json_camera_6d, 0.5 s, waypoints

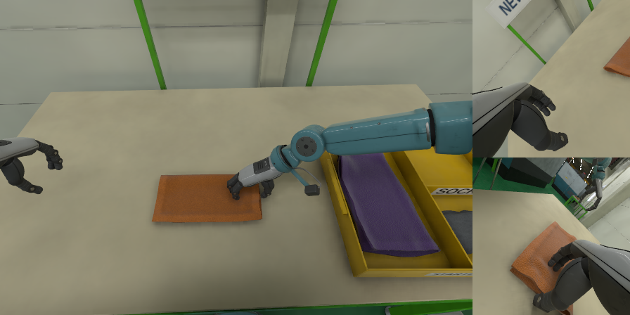R 38 99 606, -6 61 79, -100 -2 -6, 57, tips 15 11 124, 21 83 125, 4 83 125. L -421 42 502, -1 62 78, -13 78 -62, 47, tips 15 -16 124, 21 -78 125, 4 -77 125. Base. Head -5 52. Camera 555, 0 -62 -79
{"right": {"position": [0.038, 0.099, 0.606], "rotation": [0.025, 0.789, -0.614, -0.998, -0.017, -0.062], "gripper": 0.057, "thumb": [0.015, 0.011, 0.124], "index": [0.021, 0.083, 0.125], "middle": [0.004, 0.083, 0.125]}, "left": {"position": [-0.421, 0.042, 0.502], "rotation": [0.992, 0.103, -0.074, -0.126, 0.776, -0.618], "gripper": 0.047, "thumb": [0.015, -0.016, 0.124], "index": [0.021, -0.078, 0.125], "middle": [0.004, -0.077, 0.125]}, "base": [0.000, 0.000, 0.000], "head": [-0.085, 0.905]}

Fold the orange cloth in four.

{"right": {"position": [0.038, 0.101, 0.609], "rotation": [0.024, 0.790, -0.613, -0.998, -0.020, -0.065], "gripper": 0.034, "thumb": [0.015, 0.018, 0.124], "index": [0.021, 0.076, 0.125], "middle": [0.004, 0.075, 0.125]}, "left": {"position": [-0.421, 0.041, 0.502], "rotation": [0.992, 0.102, -0.074, -0.126, 0.776, -0.618], "gripper": 0.046, "thumb": [0.015, -0.016, 0.124], "index": [0.021, -0.078, 0.126], "middle": [0.004, -0.077, 0.125]}, "base": [0.000, 0.000, 0.000], "head": [-0.083, 0.906]}
